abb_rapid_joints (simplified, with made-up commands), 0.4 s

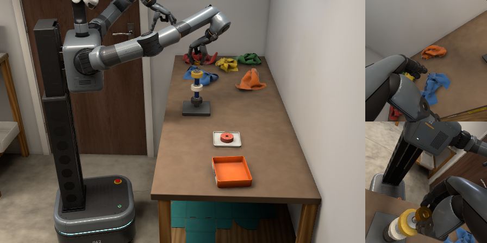R joints 102 48 -78 56 141 -115 -104, 583 -166 262, 0 1 -100, -83 55 0, 25, tips 17 27 123, 25 68 124, 6 67 124, -14 43 56. L joints 91 78 -45 112 -92 97 -125, 461 131 351, 0 0 -100, -100 0 0, 96, tips 17 13 122, 29 -106 123, 6 -107 125, -13 -40 67. Torso joints 611. Camera 188 -1934 934, 16 86 -48, 98 -18 0
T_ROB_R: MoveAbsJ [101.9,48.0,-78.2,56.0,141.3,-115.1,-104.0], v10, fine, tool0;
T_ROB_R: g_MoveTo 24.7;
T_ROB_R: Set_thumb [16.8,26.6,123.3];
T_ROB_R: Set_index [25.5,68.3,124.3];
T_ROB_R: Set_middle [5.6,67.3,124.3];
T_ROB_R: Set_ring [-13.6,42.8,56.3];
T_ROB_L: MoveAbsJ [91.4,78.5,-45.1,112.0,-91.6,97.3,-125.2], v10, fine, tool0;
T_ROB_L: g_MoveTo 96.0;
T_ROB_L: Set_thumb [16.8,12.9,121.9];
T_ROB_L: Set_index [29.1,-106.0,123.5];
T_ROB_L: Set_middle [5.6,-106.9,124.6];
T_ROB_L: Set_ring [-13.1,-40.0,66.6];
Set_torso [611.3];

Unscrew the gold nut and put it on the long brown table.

T_ROB_R: MoveAbsJ [103.6,50.3,-79.8,58.4,142.9,-115.0,-103.5], v40, fine, tool0;
T_ROB_R: g_MoveTo 9.8;
T_ROB_R: Set_thumb [17.7,41.5,119.4];
T_ROB_R: Set_index [24.4,60.7,122.2];
T_ROB_R: Set_middle [5.6,59.3,121.3];
T_ROB_R: Set_ring [-13.5,42.9,56.4];
T_ROB_L: MoveAbsJ [88.4,78.6,-44.9,113.4,-92.0,92.9,-122.5], v60, fine, tool0;
T_ROB_L: g_MoveTo 91.8;
T_ROB_L: Set_thumb [16.8,4.9,123.9];
T_ROB_L: Set_index [28.1,-98.0,124.5];
T_ROB_L: Set_middle [5.6,-98.9,124.6];
T_ROB_L: Set_ring [-12.9,-40.1,67.2];
